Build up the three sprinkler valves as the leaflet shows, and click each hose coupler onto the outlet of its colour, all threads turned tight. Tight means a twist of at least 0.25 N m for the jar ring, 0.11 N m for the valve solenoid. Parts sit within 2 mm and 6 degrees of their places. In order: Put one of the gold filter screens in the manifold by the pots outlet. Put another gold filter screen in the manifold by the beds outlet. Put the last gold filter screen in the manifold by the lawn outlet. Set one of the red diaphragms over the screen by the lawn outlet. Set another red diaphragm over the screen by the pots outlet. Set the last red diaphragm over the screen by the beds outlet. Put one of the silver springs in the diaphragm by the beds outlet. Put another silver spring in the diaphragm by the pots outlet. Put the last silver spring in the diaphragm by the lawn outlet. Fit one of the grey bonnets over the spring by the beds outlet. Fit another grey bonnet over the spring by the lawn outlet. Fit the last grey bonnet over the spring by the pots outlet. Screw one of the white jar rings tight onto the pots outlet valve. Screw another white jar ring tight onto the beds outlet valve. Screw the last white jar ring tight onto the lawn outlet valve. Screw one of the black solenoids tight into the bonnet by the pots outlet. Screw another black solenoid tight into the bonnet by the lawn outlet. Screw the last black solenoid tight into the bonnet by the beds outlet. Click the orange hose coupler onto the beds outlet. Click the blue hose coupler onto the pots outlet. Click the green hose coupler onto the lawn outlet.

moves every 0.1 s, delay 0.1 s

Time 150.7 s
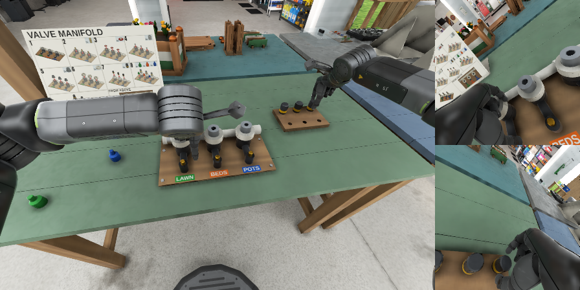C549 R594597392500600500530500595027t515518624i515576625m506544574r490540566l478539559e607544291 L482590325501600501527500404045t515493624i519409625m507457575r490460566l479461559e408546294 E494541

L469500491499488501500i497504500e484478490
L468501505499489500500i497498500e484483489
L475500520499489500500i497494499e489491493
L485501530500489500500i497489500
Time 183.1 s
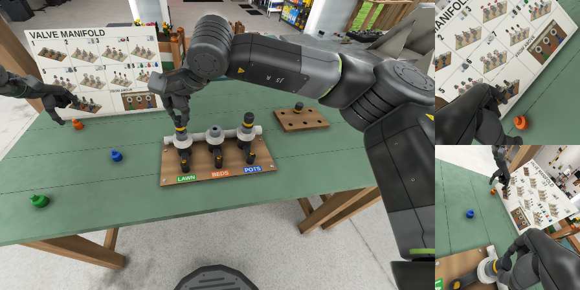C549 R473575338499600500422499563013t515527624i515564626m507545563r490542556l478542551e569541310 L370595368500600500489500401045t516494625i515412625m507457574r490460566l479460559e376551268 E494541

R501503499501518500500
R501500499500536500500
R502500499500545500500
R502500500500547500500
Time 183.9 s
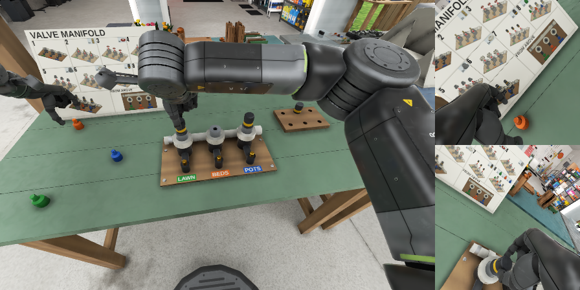C549 R473577339500600501507499600013t515527624i515564626m507545563r490542556l478542551e551532310 L370595368500600500489500401045t516494625i515412625m507457574r490460566l479460559e376551268 E494541

R502499499500502500500
hold
hold
R501500493499500500500t500507499i501492498
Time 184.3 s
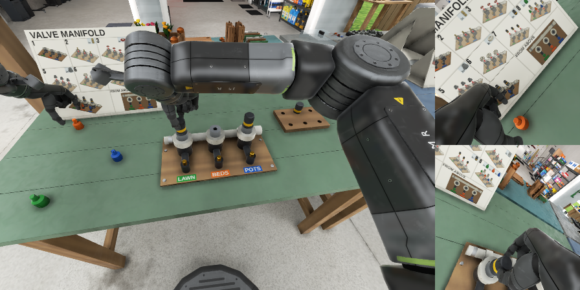C549 R473577339500600502511498599013t515527624i515564626m507545563r490542556l478542551e550531310 L370595368500600500489500401045t516494625i515412625m507457574r490460566l479460559e376551268 E494541

R502500487499499501500t499500500i500499500
R508500483499494501500t500498500i500500499
R514500480499488500500t500495500i501497499
R513500478499484500500t500495500i501494499
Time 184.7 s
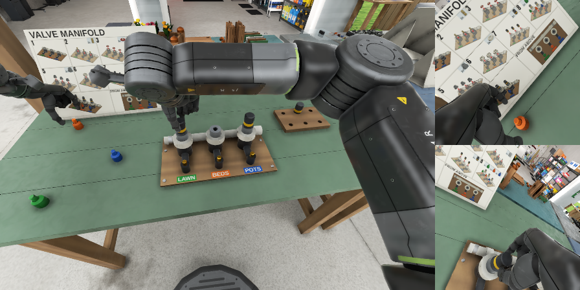C549 R475576335500600501507499600017t515527624i514574627m507545563r490542556l478542551e555531309 L370595368500600500489500401045t516494625i515412625m507457574r490460566l479460559e376551267 E494541

R507500478499483500500t500496500i501494499
R498500482499484500500t500494500i501501499m500499504r500499503l500499502
R492499489499484500500t500497500i501503499m500498507l501497503
R487500498500484501500m500498507r501497504l501498505
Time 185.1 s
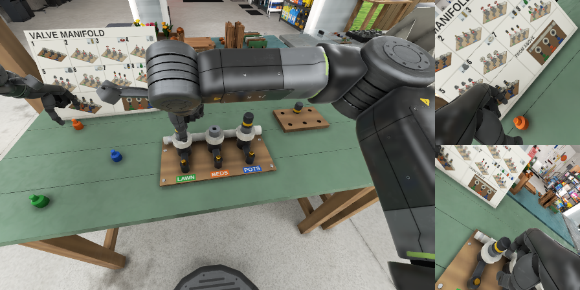C549 R477577328500600501488499599020t515522624i514569626m507544564r490542557l478541552e560532310 L370595368500600500489500401045t516494625i515412625m507457574r490460566l479460559e376551268 E494541

R486501507500484501500i501506500m500500505r500499506l500499503
R489501514500484500500m499501504r500500505l500500502
R495501519499484500500i500510501m499501503l500500502
R505500520499485500500i499510501m500500503r500500502
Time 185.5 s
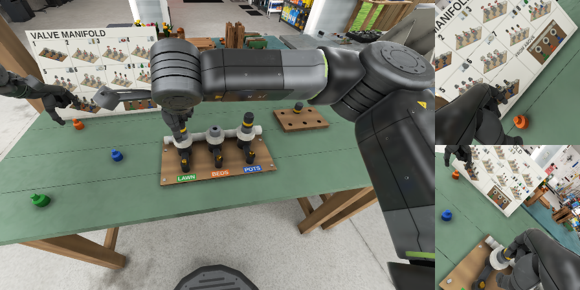C549 R472577330500600501466499594020t515521624i516567624m507543571r490540564l478539556e561534311 L370595369500600500489500401045t516494625i515412625m507457574r490460566l479460559e376551269 E494541

R514498516500485501500i499507501r500500502l501500502
R521498509501485501500m500500501
R524499502500485501500i499500500l501500502
R522499494500485500500i499497500l500500501
